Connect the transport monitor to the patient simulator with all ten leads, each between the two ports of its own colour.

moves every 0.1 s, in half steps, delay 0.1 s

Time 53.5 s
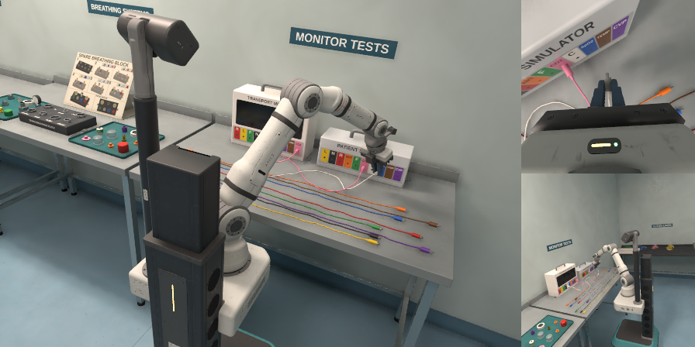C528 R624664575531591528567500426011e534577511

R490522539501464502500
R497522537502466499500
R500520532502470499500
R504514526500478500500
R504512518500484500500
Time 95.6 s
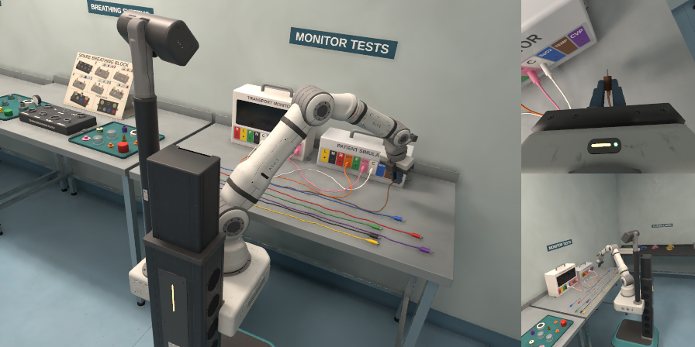C528 R638664562531591528567500426013e541580506

R492520558500466500500
R497522554500466500500
R502522544502470499500
R503518535502476499500
R506514525500484500500
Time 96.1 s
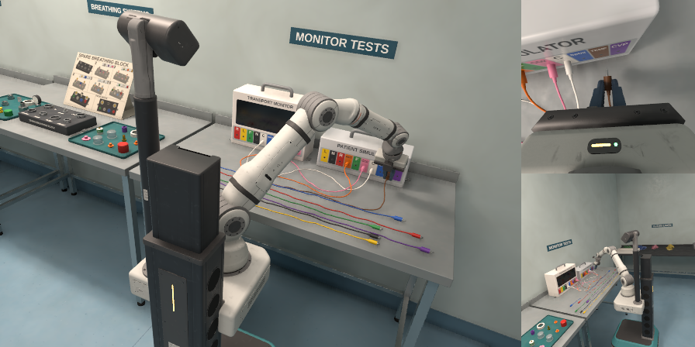C528 R636669576521591537587500451013e547587512

R504508511500492500500
hold
R499498498
hold
R501500502
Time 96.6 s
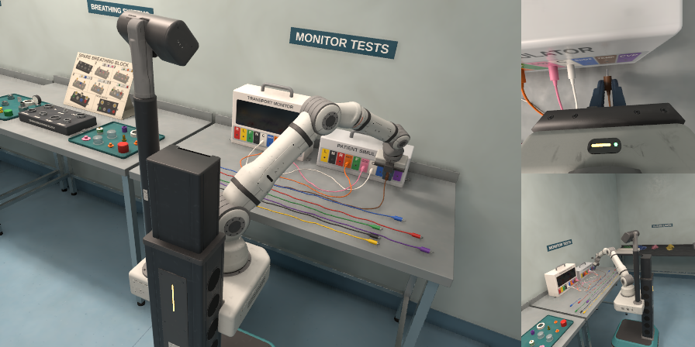C528 R637671580518591538591500458013e549590514

R504498505
R508498510
R508500512
R506500513
R506498513
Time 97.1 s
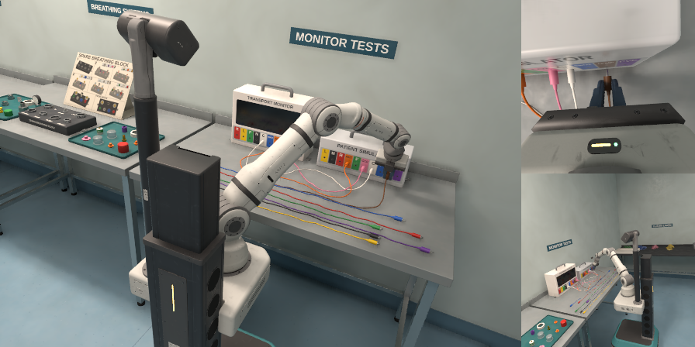C528 R638671582518591538591500458013e550591515

R506500513
R508498516
R508498516
R510498518
R511498522
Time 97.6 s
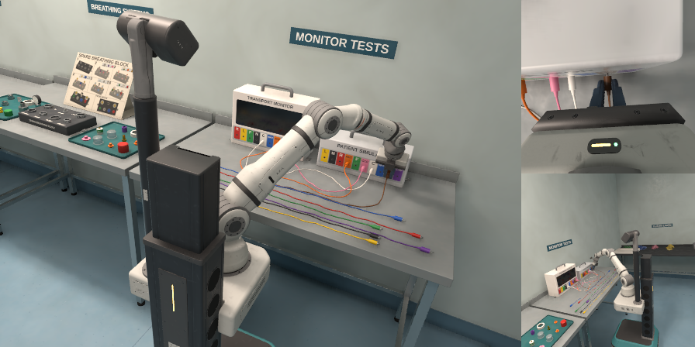C528 R639671585517591537591500458013e552594517

hold
hold
R502498506
R499498498
R499498496
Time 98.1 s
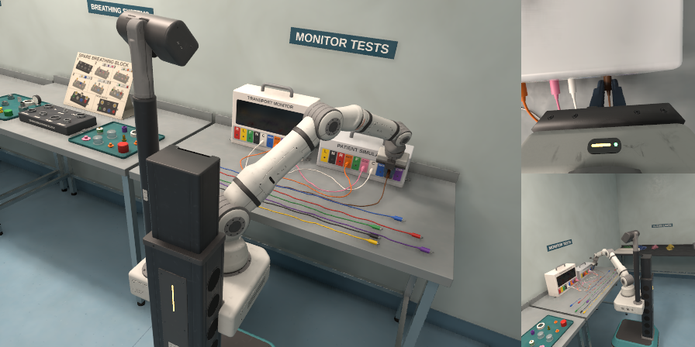C528 R640671586517591537591500458013e552595518

hold
hold
R499498498
hold
hold
hold
R500498500
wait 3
R500500500500500500512
hold
hold
